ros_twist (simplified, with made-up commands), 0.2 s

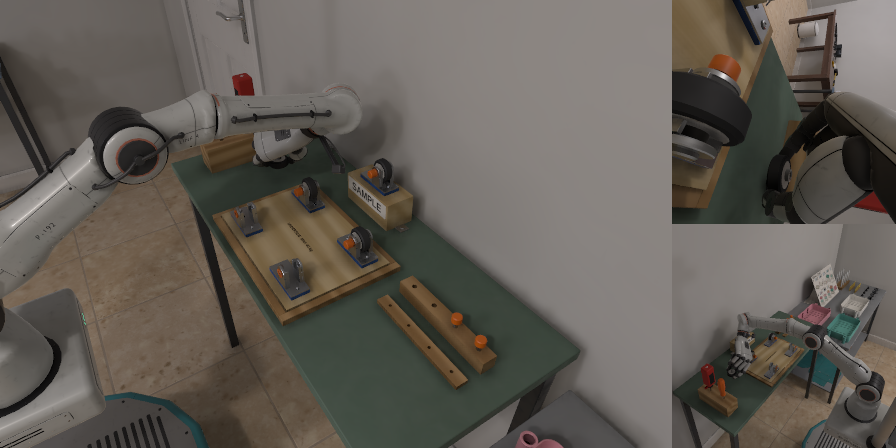R 719 245 54, 26 65 -71, -93 36 -1, 26, tips 21 35 176, 22 99 178, 9 64 89, -14 60 80, -31 59 72. Base. Camera 321 -718 665, 39 68 -62, 85 -52 -3

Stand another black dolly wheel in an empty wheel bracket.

twist: {linear: {x: -0.077, y: -0.057, z: 0.052}, angular: {x: -0.39, y: -0.18, z: 0.48}}
gripper: {position: 0.011}
thumb: {thumb_x: 0.000, thumb_y: 0.000, thumb_z: 0.000}
index: {index_x: 0.000, index_y: 0.000, index_z: 0.000}
middle: {middle_x: 0.000, middle_y: 0.000, middle_z: 0.000}
ring: {ring_x: 0.000, ring_y: 0.000, ring_z: 0.000}
little: {little_x: 0.000, little_y: 0.000, little_z: 0.000}
cmd_vel: {linear: {x: 0.000, y: 0.000}, angular: {z: 0.00}}
